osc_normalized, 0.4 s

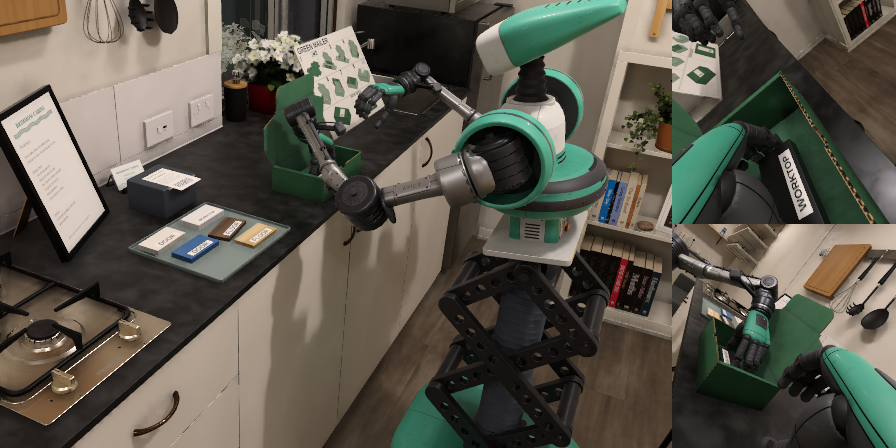R 516 -246 1014, 23 54 -81, 32 74 59, 51, tips 15 14 124, 21 80 126, 4 80 125, -12 81 121, -27 83 109. L 548 2 925, 0 0 -100, 0 100 0, 90, tips 15 4 124, 22 -101 125, 4 -102 125, -13 -102 122, -27 -95 107. Base. Camera -172 1481 1631, 37 -81 -46, -90 -44 6

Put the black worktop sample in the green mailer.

[0.000, 0.000, 0.000, 0.000, 0.000, 0.000, -0.08, 0.000, 0.000, 0.000, 0.000, 0.000, 0.000, 0.000, 0.000, 0.000, 0.000, 0.000, 0.000, 0.000, 0.000, 0.000, 0.003, -0.001, -0.054, 0.000, 0.000, 0.000, -0.57, 0.000, 0.000, 0.000, 0.000, 0.000, 0.000, 0.000, 0.000, 0.000, 0.000, 0.000, 0.000, 0.000, 0.000, 0.000, 0.000, 0.000, 0.000]
